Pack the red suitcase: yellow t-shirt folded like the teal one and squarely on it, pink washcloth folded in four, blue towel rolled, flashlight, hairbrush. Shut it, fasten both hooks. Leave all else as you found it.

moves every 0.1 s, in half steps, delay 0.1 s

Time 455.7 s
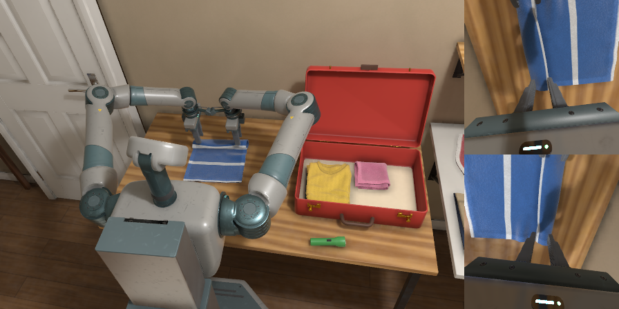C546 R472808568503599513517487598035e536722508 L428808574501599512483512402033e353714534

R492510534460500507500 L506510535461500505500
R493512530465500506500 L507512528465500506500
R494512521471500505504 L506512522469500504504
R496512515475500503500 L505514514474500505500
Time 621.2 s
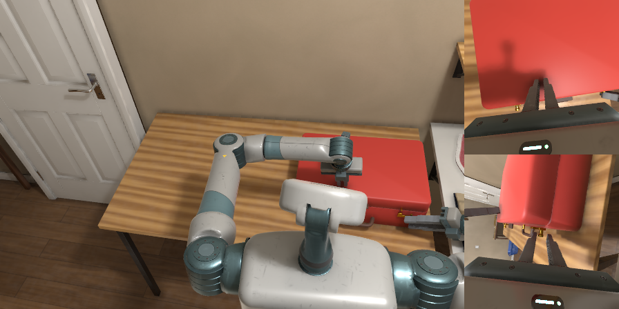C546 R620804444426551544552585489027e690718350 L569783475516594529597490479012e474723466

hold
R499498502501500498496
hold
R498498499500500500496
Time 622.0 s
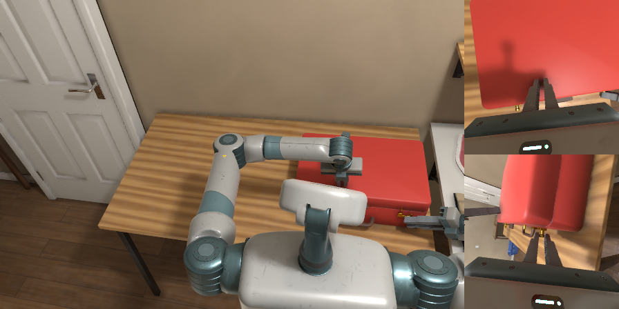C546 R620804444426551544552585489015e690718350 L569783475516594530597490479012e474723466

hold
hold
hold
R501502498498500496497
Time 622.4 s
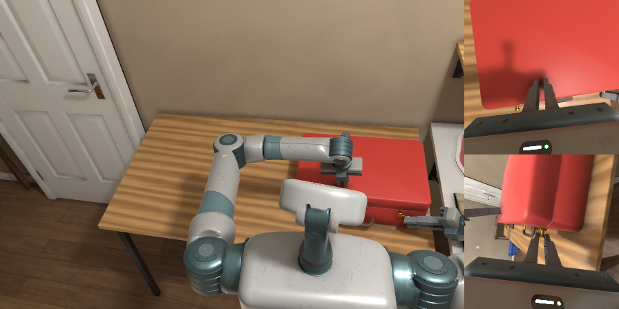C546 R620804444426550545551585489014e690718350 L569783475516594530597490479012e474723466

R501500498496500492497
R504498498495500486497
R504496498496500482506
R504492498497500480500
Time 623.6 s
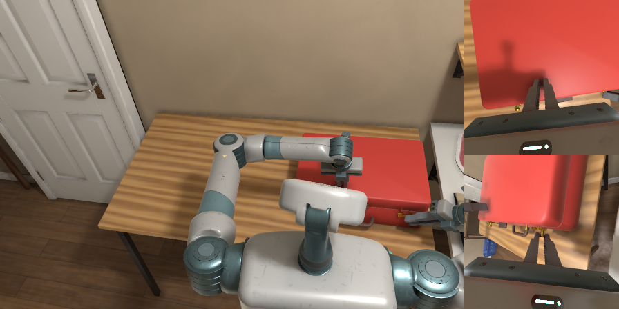C546 R621801444443571541572567484014e690713349 L569783475516594529597490479012e474723466

R496488499496498482500
R494488501498498483500
R493488500498498483500
R493488500498500483500
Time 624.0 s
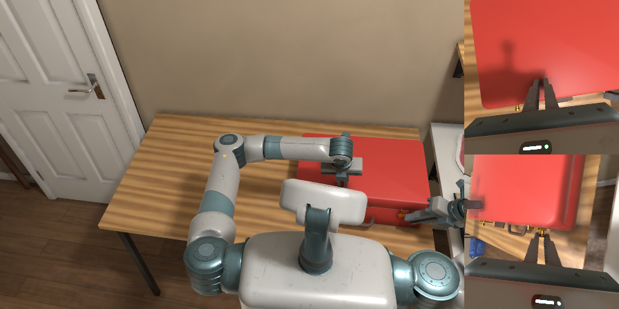C546 R621800444451578539579558482014e690712350 L569783475516594529597490479012e474723466

R492488501496500482500
R492488501496500482500
R489488502498498483500
R489490502498498483500
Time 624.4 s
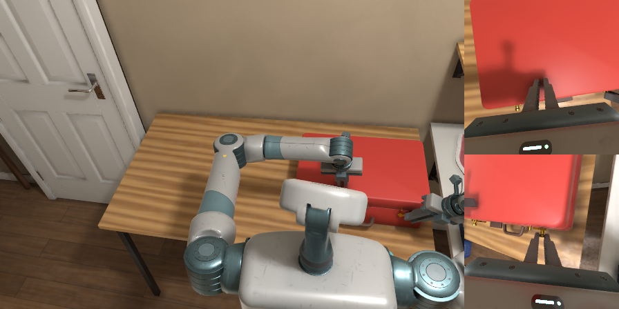C546 R620798444461584537585548480014e690710353 L569783475516594529597491479012e474723466

R489490502496498485500
R486492502496498485500
R486492502496498485500
R486492502498498483500
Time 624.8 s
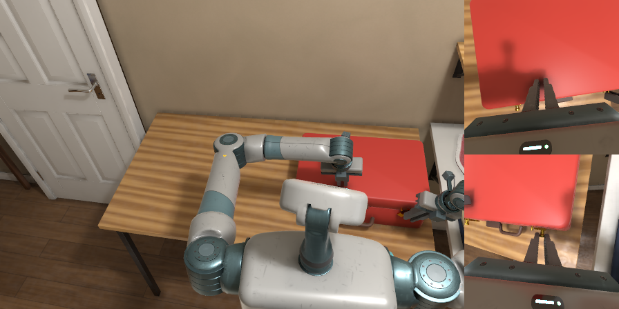C546 R620797444470589535590539480014e689709357 L569783475516594529597491479012e474723466

R485494504496498482500
R483494502496498482500
R483494502495498484500
R483496502495498484500
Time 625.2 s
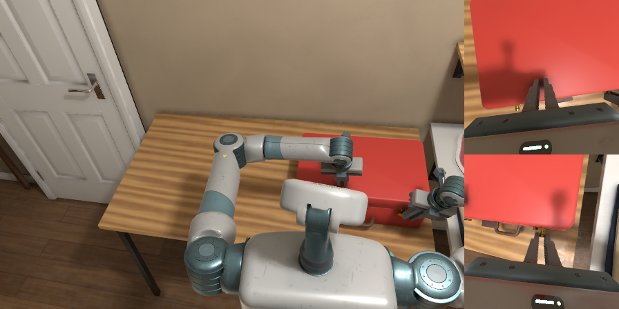C546 R619796444481592533594527479014e688708364 L569783475516594530597491479012e474723466

R483498502495498484500
R483498502496498482500
R483498502496498482500
R485500504496498485500
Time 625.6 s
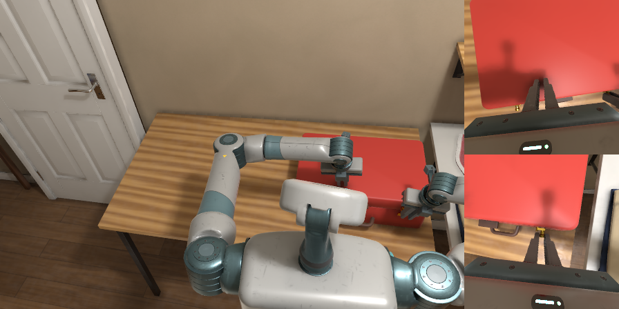C546 R617795445491595531596517478014e687706372 L569783475516594530597491479012e474723466

R486500502496498489500
hold
hold
R492502501
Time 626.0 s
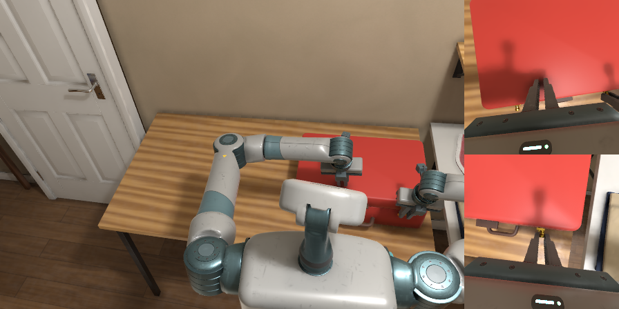C546 R616795445497596529597509478014e684704379 L569783475516594529597490479012e474723466

hold
hold
R492502501500498503516 L497516498
R492504501 L497512498
R493504500500498503500 L497506498
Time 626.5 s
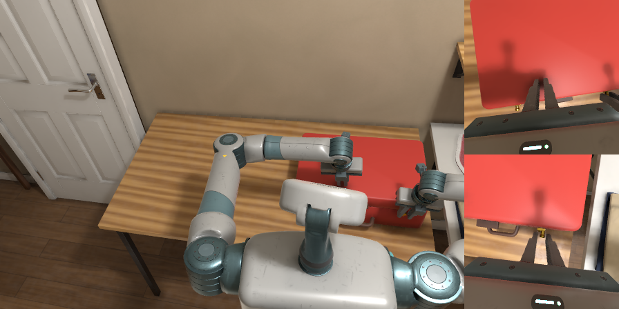C546 R616795445497596529597510478030e684704380 L569783475516594530597490479012e474723466

L497500498498500499503
R498500496 L496492499
R498496493500498500504 L494482498498500499517
R497478488498498499500e501486496 L486464495497500500500
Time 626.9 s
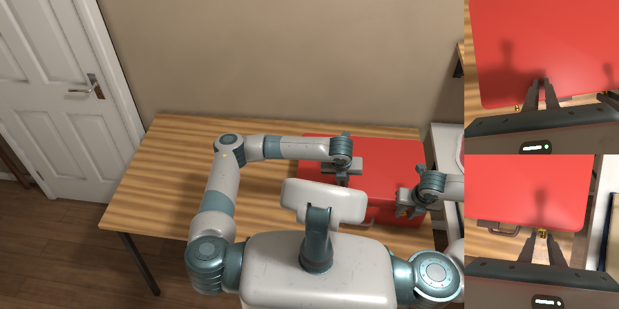C546 R616796446495596529597511479034e684705379 L569782475516594529597490479028e474723466

R499456482496500499500e503472490 L483450490495502504516
R501430476491500498500e504460485 L476438482492502507500
R505414471487500498519e502460484 L470432477491500508513
R506408472485498496500e500460487 L462434474490500510500
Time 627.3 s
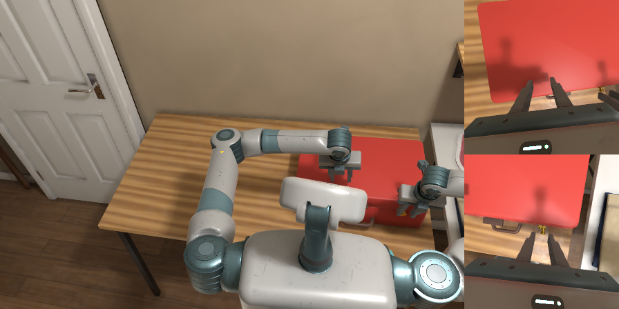C546 R616788443496596526597510479048e685701378 L566774474514596526597491478058e473719467

R508410476485498496516 L457434475490500510514
R510414480485498496500 L449438471488500509500
R512418481485500496516 L441440468488500509514
R515420484487500498500 L434442465488500509500
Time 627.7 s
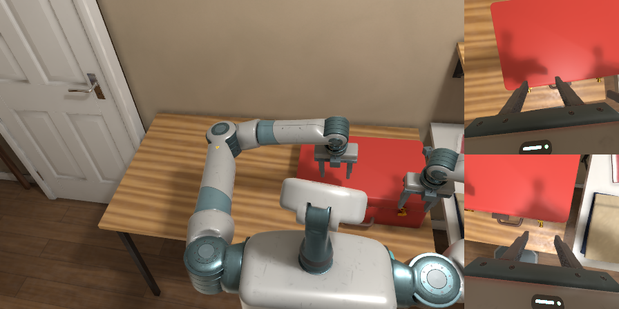C546 R618774439497598518598507479082e685695375 L559764469509598520598495479085e470712467

R518420483488500496516 L429444461490502510514e456430499
R521422486486500495500 L421446458489502512500e450426497
R521426486486500495500 L423448456490500510500e445418493
R514448491490500497500 L441464468490500507500e462450494
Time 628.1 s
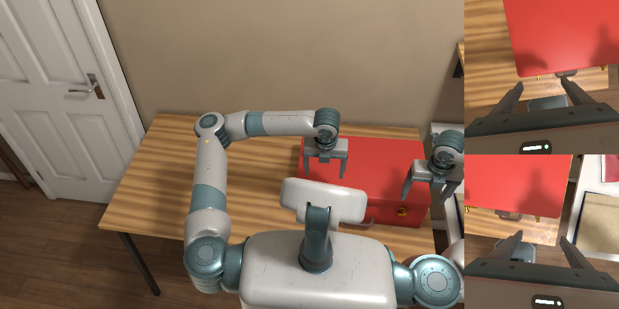C546 R621760437499599511598503479100e685690373 L547755463504599514598499478100e463702467

R506470495 L466480482
hold
hold
hold
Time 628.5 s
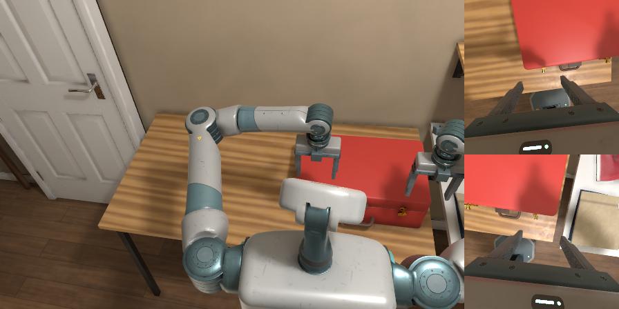C546 R623755436500600508598502479100e684688372 L542751460502599511598501478100e458696467

hold
hold
hold
hold
hold
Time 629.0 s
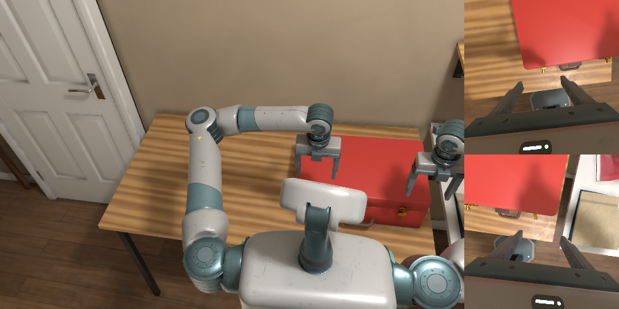C546 R623755436500600508598502479100e684688373 L542751460502599511598501478100e458696467

hold
hold
hold
hold
